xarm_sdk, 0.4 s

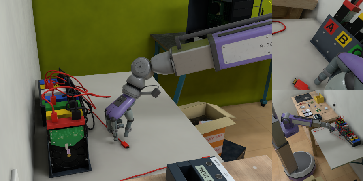R 571 -333 27, -4 8 -100, 100 0 -4, 9, tips 15 28 122, 15 67 123, 6 36 87, -9 32 78, -18 32 70. Base. Camera 1033 397 604, -52 -74 -43, -82 57 2
arm.set_servo_cartesian([571.1, -332.6, 27.5, -177.9, -4.5, 89.6])
arm.set_gripper_position(78)
arm.move_thumb(15.0, 28.4, 121.8)
arm.move_index(15.0, 67.3, 122.8)
arm.move_middle(6.4, 36.5, 87.1)
arm.move_ring(-8.9, 31.6, 78.4)
arm.move_little(-18.4, 32.0, 70.4)
base.move(0.0, 0.0, 0.0)

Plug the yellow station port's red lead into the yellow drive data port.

arm.set_servo_cartesian([571.0, -333.7, 16.1, -178.0, -4.2, 89.7])
arm.set_gripper_position(81)
arm.move_thumb(15.1, 27.7, 121.8)
arm.move_index(14.8, 67.4, 123.1)
arm.move_middle(6.3, 36.5, 87.2)
arm.move_ring(-8.9, 31.5, 77.7)
arm.move_little(-18.0, 32.3, 70.3)
